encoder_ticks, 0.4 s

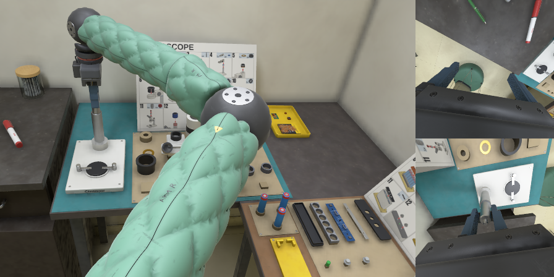R joints 98 24 -94 76 97 -91 124, 924 -55 178, 0 0 -100, -95 -30 0, 30. L joints 90 53 -71 117 -82 106 -85, 671 239 255, 0 0 -100, 50 -87 0, 110. Torso joints 563. Camera 117 -381 680, 81 0 -59, 7 -99 10
3169,2319,974,2912,3156,1018,3464,30,3073,2652,1236,3378,1116,3257,1077,110,563

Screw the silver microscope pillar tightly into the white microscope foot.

3154,2318,998,2910,3139,1003,2903,29,3072,2652,1236,3378,1115,3257,1077,110,564
